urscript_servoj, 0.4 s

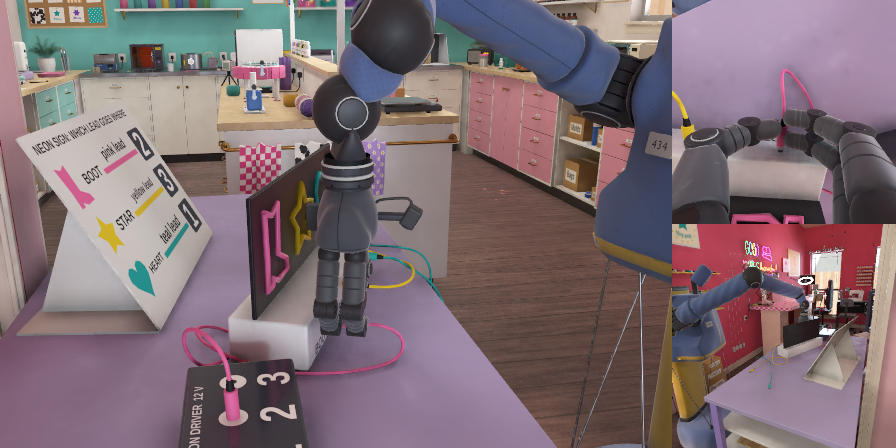R joints 117 5 -121 77 -68 33 111, 866 72 40, -1 0 -100, 64 77 -1, 2, tips 0 -15 159, 15 8 160, -15 11 160. Torso joints 503. Base. Camera 1203 697 391, -43 -85 -30, -89 46 -1
servoj([2.0497, 0.0793, -2.1140, 1.3465, -1.1899, 0.5800, 1.9438])
rq_move(252)
set_thumb([0.000, -0.015, 0.159])
set_index([0.015, 0.008, 0.160])
set_middle([-0.015, 0.011, 0.160])
set_torso([0.503])
set_base([0.000, 0.000, 0.0000])

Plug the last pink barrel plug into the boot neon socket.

servoj([2.0481, 0.0802, -2.1177, 1.3396, -1.1904, 0.5814, 1.9359])
rq_move(255)
set_thumb([0.000, 0.001, 0.148])
set_index([0.015, -0.004, 0.153])
set_middle([-0.015, -0.004, 0.152])
